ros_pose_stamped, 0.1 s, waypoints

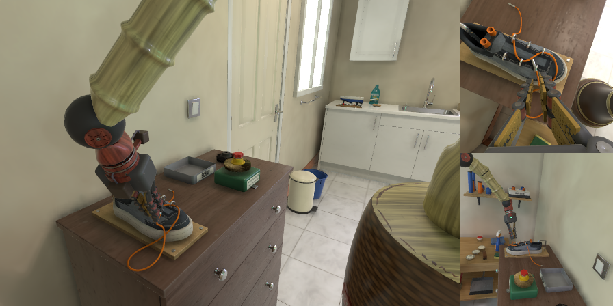R 633 -78 114, 2 -50 -87, -100 -6 1, 12. Base. Camera 354 389 440, 18 -92 -33, -98 -20 1
pose: {position: {x: 0.6332, y: -0.0779, z: 0.1141}, orientation: {x: 0.703, y: -0.663, z: 0.184, w: 0.179}}
gripper: {position: 0.0117}
base: {forward: 0.0000, left: 0.0000, turn_left: 0.000}

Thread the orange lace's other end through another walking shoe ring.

pose: {position: {x: 0.6368, y: -0.0851, z: 0.1267}, orientation: {x: 0.585, y: -0.782, z: 0.116, w: 0.178}}
base: {forward: -0.0002, left: 0.0000, turn_left: 0.000}
